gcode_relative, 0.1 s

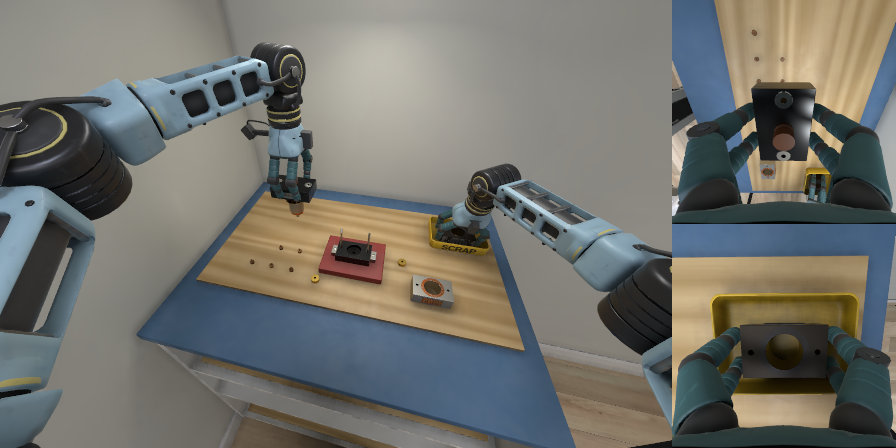R 688 -254 898, 31 -3 -95, -8 -100 0, 86, tips 19 -51 131, 19 51 132, -19 51 131, -19 -51 131. L 581 173 1086, 0 0 -100, 100 -8 0, 49, tips 19 32 130, 19 -33 131, -19 -33 131, -19 33 131. Base. Camera 139 12 1385, 74 11 -67, 15 -99 0

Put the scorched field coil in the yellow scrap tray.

T1 G91 G1 X0.0 Y-0.1 Z1.1 A0.0 B0.0 C0.0 S97.8
T1 M100 (thumb) 0.0 -2.5 0.0
T1 M100 (index) 0.0 3.0 0.0
T1 M100 (middle) 0.0 2.5 0.0
T1 M100 (ring) 0.0 -2.0 0.0
T2 G91 G1 X0.0 Y0.0 Z0.0 A0.0 B0.0 C0.0 S34.9
